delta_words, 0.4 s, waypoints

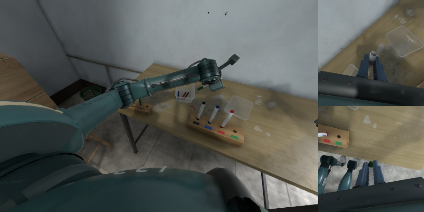R 479 273 202, -1 100 -1, 100 1 -2, 12. L 270 312 472, 55 57 61, 30 55 -78, 13. Base. Camera 495, 0 72 70, 100 0 0

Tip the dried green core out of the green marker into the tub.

R left 1 away 1 tipaway 0 close 12 L left 40 down 30 away 70 tipaway 5 cw 8 tipleft 15 close 13 B500500500
